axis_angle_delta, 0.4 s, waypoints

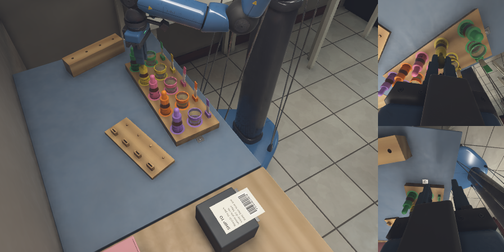R 310 -239 144, 0 0 -100, -97 -26 0, 46. L 423 -34 132, 0 0 -100, -71 -71 0, 16. Base. Camera 695 777 792, -31 -55 -77, -87 49 0

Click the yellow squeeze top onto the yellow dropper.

right position: 0.0 0.0 0.0
left position: 0.0 0.0 -0.9; rotation: -0.04 -1.00 -0.03 0.1; gripper: 0.0
base: 0.0 0.0 0.0
